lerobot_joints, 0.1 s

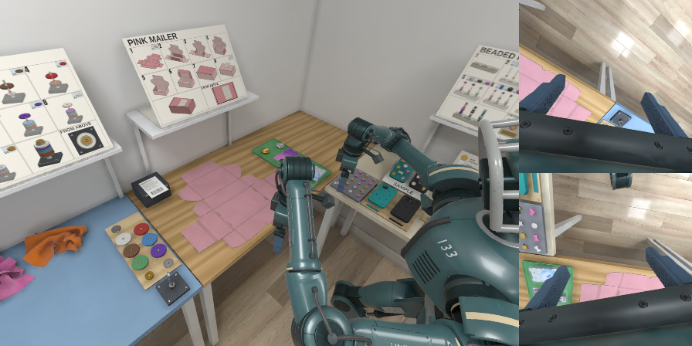R joints 78 61 -53 123 -80 115 -118, 356 -261 1043, 0 0 -100, 0 100 0, 110. L joints 95 23 -67 87 94 -115 65, 469 95 1100, 0 0 -100, 0 100 0, 110. Torso joints 368. Base. Camera 396 530 1663, 26 -72 -65, -92 -38 5
{"right_j1.pos": 78.1, "right_j2.pos": 60.5, "right_j3.pos": -53.4, "right_j4.pos": 122.6, "right_j5.pos": -80.4, "right_j6.pos": 115.1, "right_j7.pos": -117.7, "right_grip.pos": 100, "left_j1.pos": 95.4, "left_j2.pos": 23.1, "left_j3.pos": -67.3, "left_j4.pos": 86.7, "left_j5.pos": 94.0, "left_j6.pos": -115.0, "left_j7.pos": 65.5, "left_grip.pos": 100, "t1.pos": 368.0, "forward.pos": 0.0, "left.pos": 0.0, "turn_left.pos": 0.0}

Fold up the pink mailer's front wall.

{"right_j1.pos": 78.0, "right_j2.pos": 60.4, "right_j3.pos": -53.5, "right_j4.pos": 122.4, "right_j5.pos": -80.6, "right_j6.pos": 115.1, "right_j7.pos": -117.8, "right_grip.pos": 100, "left_j1.pos": 95.4, "left_j2.pos": 23.0, "left_j3.pos": -67.3, "left_j4.pos": 86.3, "left_j5.pos": 93.9, "left_j6.pos": -115.0, "left_j7.pos": 65.3, "left_grip.pos": 100, "t1.pos": 368.0, "forward.pos": 30.0, "left.pos": 5.6, "turn_left.pos": -2.9}
